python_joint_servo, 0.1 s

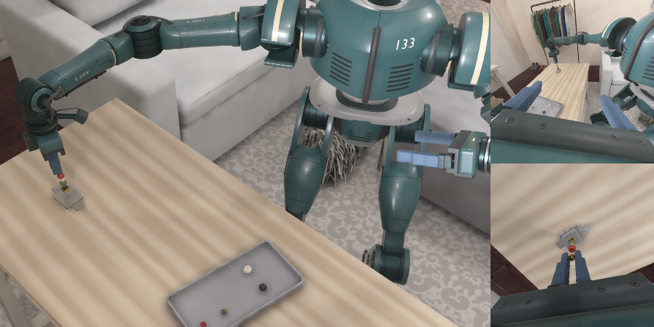R joints 66 78 -62 55 -97 91 -157, 396 -669 111, 0 0 -100, 73 68 0, 12. L joints 43 34 -12 111 -59 87 -57, 377 102 335, -20 -95 -24, -90 28 -33, 110. Torso joints 284. Base. Camera 1274 7 1119, -69 -18 -70, -25 97 0
right.servo_j([1.159, 1.355, -1.077, 0.960, -1.696, 1.596, -2.735])
right.gripper.move(0.012)
left.servo_j([0.757, 0.600, -0.218, 1.935, -1.023, 1.516, -1.003])
left.gripper.move(0.110)
torso.move(0.284)
base.move(0.000, 0.000, 0.000)

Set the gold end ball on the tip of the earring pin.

right.servo_j([1.154, 1.359, -1.078, 0.972, -1.692, 1.594, -2.727])
right.gripper.move(0.008)
